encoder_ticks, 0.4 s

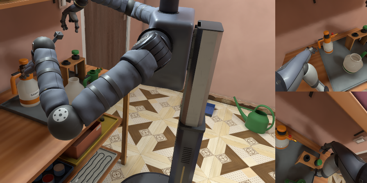R joints 88 49 -68 108 -121 98 -111, 568 -231 1189, -1 0 -100, 96 -29 -1, 61, tips 15 8 124, 24 85 126, 6 84 125, -10 40 66, -22 39 59. L joints 49 50 -43 118 63 -74 51, 507 140 1081, -12 -36 -92, -98 20 6, 96, tips 15 36 106, 21 -129 107, 4 -130 108, -13 -131 104, -30 -124 85. Torso joints 782. Base. Camera -32 962 1558, 16 -86 -49, -97 -21 6
3048,2600,1269,3279,674,3164,780,61,15,8,124,24,85,126,6,84,125,-10,40,66,-22,39,59,2610,2614,1555,3395,2766,1201,2625,96,15,36,106,21,-129,107,4,-130,108,-13,-131,104,-30,-124,85,782,0,0,2048

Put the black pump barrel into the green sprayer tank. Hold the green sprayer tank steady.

2934,2583,1204,3189,556,3005,773,50,15,13,124,24,82,126,7,81,125,-10,40,65,-21,39,59,2429,2503,1594,3148,3090,1450,2234,96,15,36,106,21,-129,107,4,-130,108,-13,-131,105,-30,-125,83,782,0,0,2048
